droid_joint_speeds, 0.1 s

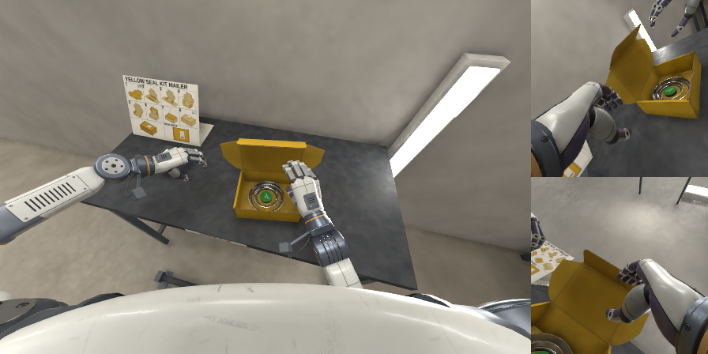R joints -25 7 -20 132 -14 -8 11, 442 -68 243, 83 28 -47, 45 15 88, 65, tips 15 7 124, 21 87 126, 4 87 125, -12 88 122, -27 88 109. L joints 29 74 -47 111 116 -26 -53, 503 240 201, 26 -35 -90, -53 73 -43, 49, tips 15 -15 124, 21 -79 125, 4 -79 125, -13 -79 121, -27 -82 109. Torso joints 845. Base. Head 0 54. Camera 124 1 687, 59 0 -81, 0 -100 0

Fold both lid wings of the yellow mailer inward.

[-0.09, 0.07, 0.47, -0.10, 0.13, 0.17, 0.14, 0.40, -0.006, 0.020, 0.000, 0.000, 0.000, 0.000, 0.000, -0.021, 0.000, 0.000, -0.023, 0.000, 0.001, -0.024, -0.003, -0.50, 0.01, 0.16, 0.17, 0.20, 0.87, -0.30, 0.46, 0.000, 0.000, 0.000, 0.000, 0.000, 0.000, 0.000, 0.000, 0.000, 0.000, 0.000, 0.000, 0.000, 0.000, 0.000, 0.000, 0.000, 0.000, 0.00, 0.00, 0.00]
